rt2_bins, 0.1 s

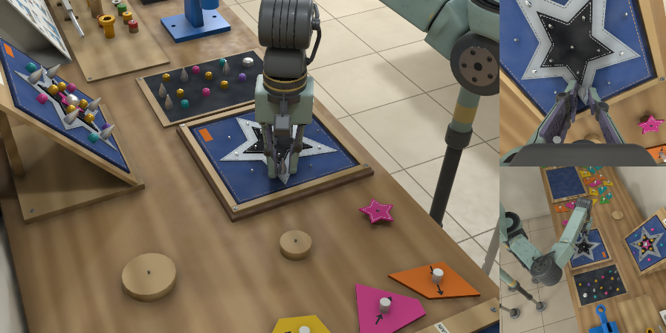R 602 -34 33, 0 0 -100, -86 52 0, 19. Base. Camera 979 637 681, -32 -69 -65, -90 44 -2

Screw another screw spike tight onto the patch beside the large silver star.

0 128 128 133 128 128 128 215 128 128 128
